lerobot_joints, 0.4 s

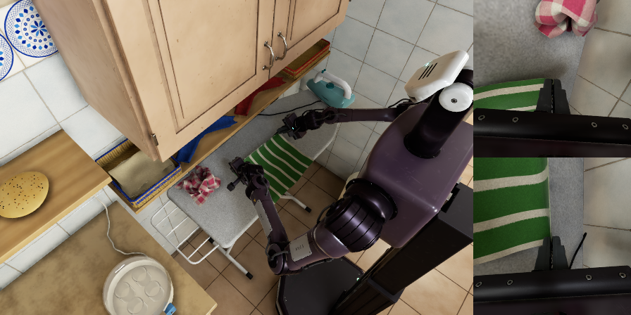R joints 16 43 -41 86 -16 -32 -24, 590 -249 949, 66 10 -74, 75 -1 67, 2. L joints 17 15 -40 79 -4 -43 -46, 606 57 949, 65 -18 -73, 75 -1 67, 2. Torso joints 945. Base. Camera 51 623 2140, 40 -42 -81, -74 -67 -2
{"right_j1.pos": 15.9, "right_j2.pos": 43.1, "right_j3.pos": -40.9, "right_j4.pos": 86.2, "right_j5.pos": -15.7, "right_j6.pos": -32.1, "right_j7.pos": -24.1, "right_grip.pos": 2, "left_j1.pos": 17.0, "left_j2.pos": 15.4, "left_j3.pos": -40.3, "left_j4.pos": 78.6, "left_j5.pos": -3.6, "left_j6.pos": -42.9, "left_j7.pos": -45.7, "left_grip.pos": 2, "t1.pos": 944.8, "forward.pos": 0.0, "left.pos": 0.0, "turn_left.pos": 0.0}

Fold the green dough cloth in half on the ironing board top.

{"right_j1.pos": 9.3, "right_j2.pos": 49.1, "right_j3.pos": -41.0, "right_j4.pos": 96.5, "right_j5.pos": -7.4, "right_j6.pos": -32.8, "right_j7.pos": -24.8, "right_grip.pos": 0, "left_j1.pos": 12.0, "left_j2.pos": 21.0, "left_j3.pos": -44.5, "left_j4.pos": 89.9, "left_j5.pos": 4.9, "left_j6.pos": -43.8, "left_j7.pos": -47.5, "left_grip.pos": 0, "t1.pos": 944.8, "forward.pos": 0.0, "left.pos": 0.1, "turn_left.pos": 0.0}
